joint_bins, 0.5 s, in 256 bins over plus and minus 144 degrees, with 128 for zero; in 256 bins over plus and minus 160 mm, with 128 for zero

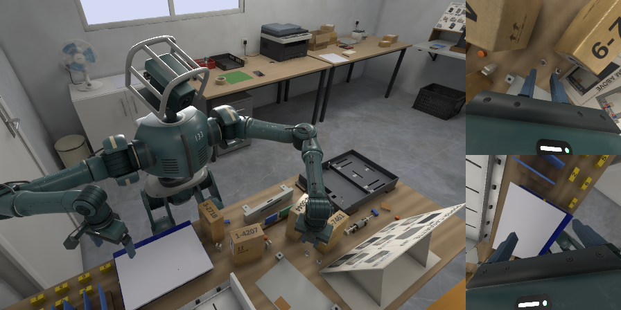R joints 117 83 -99 135 -75 100 -78, 296 -312 988, 0 0 -100, -76 -65 0, 110. L joints 97 38 -108 77 95 -87 -22, 535 270 877, -8 14 -99, 87 50 0, 28. Torso joints 339. Base. Camera 865 -221 1673, -69 39 -61, 51 86 -2

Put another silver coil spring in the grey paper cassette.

128 128 128 128 128 128 128 255 127 128 128 128 128 129 128 65 128 128 128 128
